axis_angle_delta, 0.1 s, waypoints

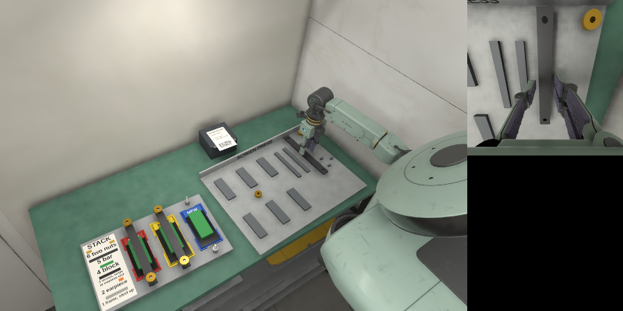R 687 -307 54, 0 0 -100, 4 -100 0, 33. Base. Camera 62 479 1021, 56 -39 -73, -53 -84 4

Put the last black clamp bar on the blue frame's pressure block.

position: 0.0 0.0 -1.6; rotation: 0.66 0.55 0.52 0.1
base: 0.0 0.0 0.0
